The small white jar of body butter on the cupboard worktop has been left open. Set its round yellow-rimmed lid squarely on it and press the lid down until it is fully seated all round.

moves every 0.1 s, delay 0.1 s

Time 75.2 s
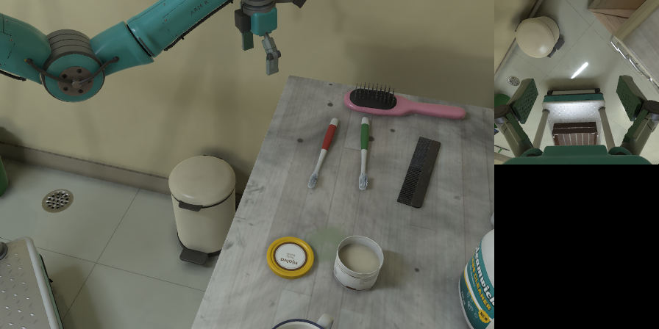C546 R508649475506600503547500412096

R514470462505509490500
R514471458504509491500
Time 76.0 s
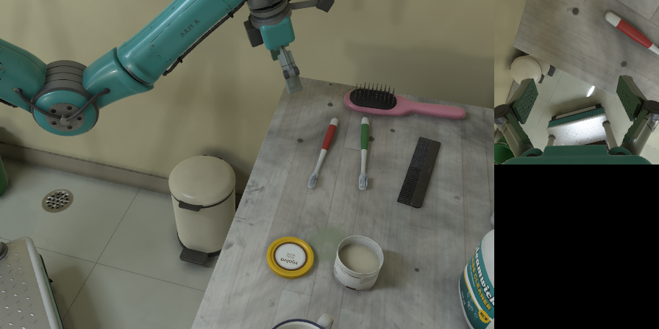C546 R520632433527596506520500402096

R505496447500509498500
R503497447499509499500
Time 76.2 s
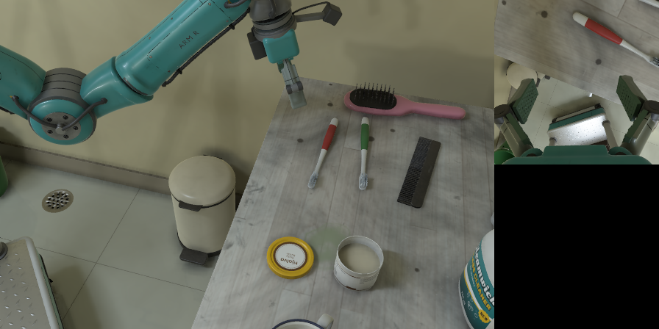C546 R521631421529596504513501401096

R502499447499509500500
R500499447500509500500
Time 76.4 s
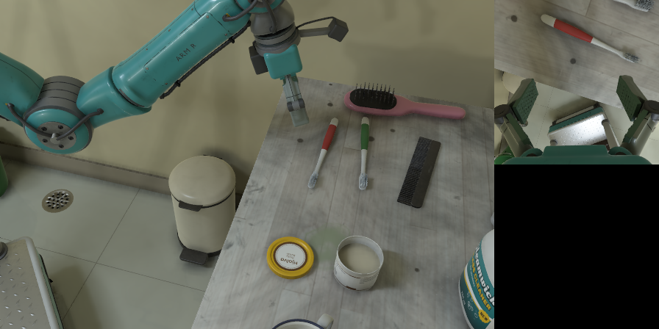C546 R522631412529596502508500400096

R498499447500509500500
R496499448499509500490
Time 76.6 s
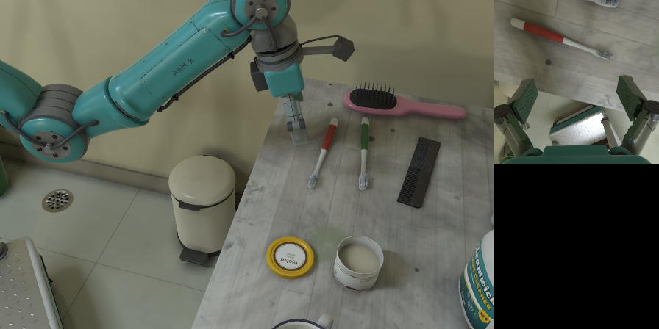C546 R522631400529596501501501400096

R494500448499509500500
R493500448500509500500
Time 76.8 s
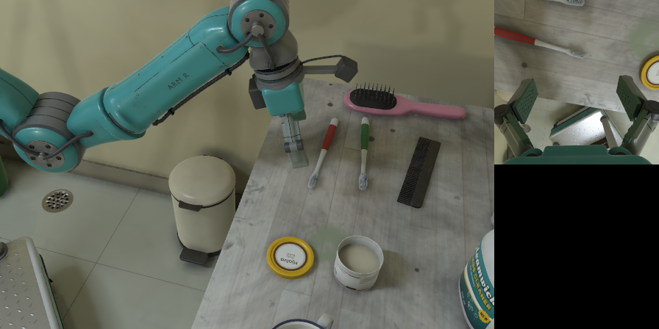C546 R521631389529596498494500400096

R491501448500509500500
R490502449500509500500
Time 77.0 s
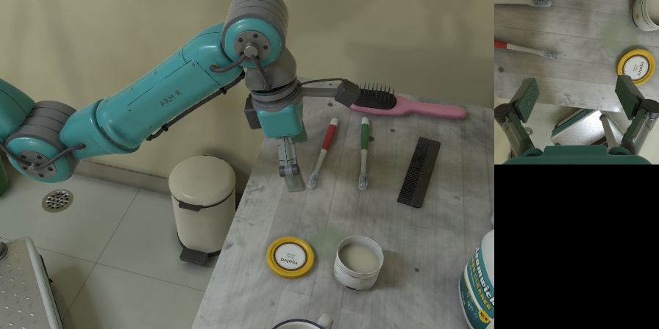C546 R520632377529596497487501401088

R489502454500509501500
R489502462499507501500
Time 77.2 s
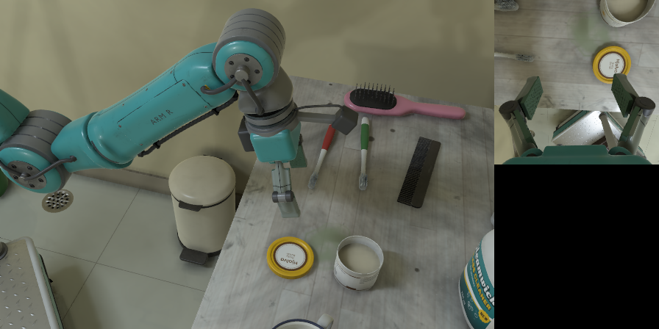C546 R518633366528596495480501402086

R491502471499505501500
R493502479500504501500
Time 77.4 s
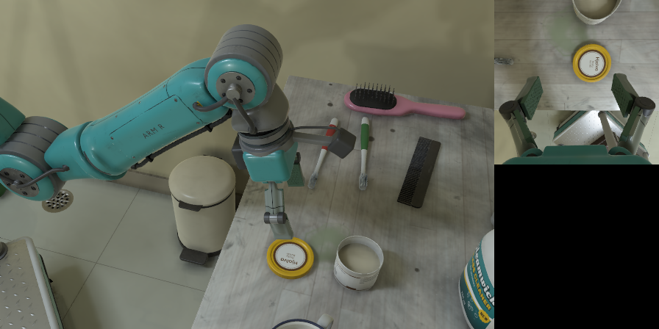C546 R516634358527596493476500403086

R496500488
hold
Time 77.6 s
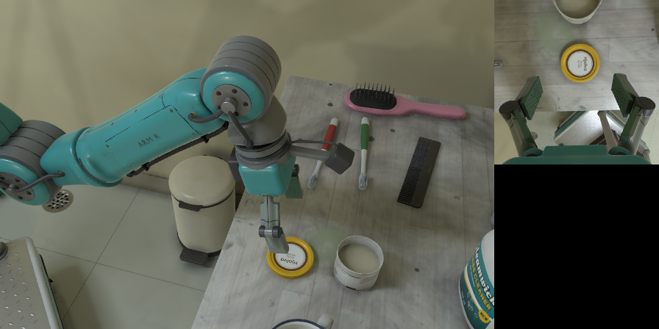C546 R515634354526596493473500404086

hold
hold
hold
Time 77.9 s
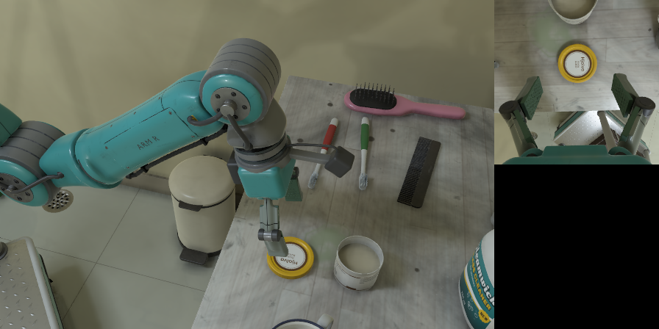C546 R515634353526596493473500404086

hold
R498497501
hold
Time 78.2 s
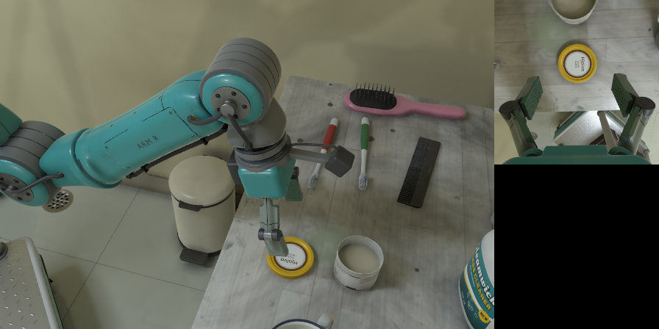C546 R514634354526596493473500404086

hold
hold
R501507499
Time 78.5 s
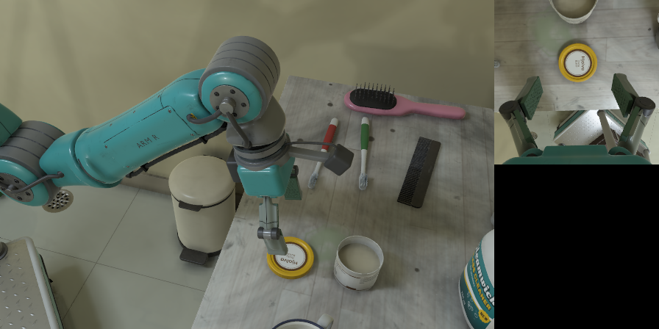C546 R514634354526596493473500404086

R503516498
R503524498
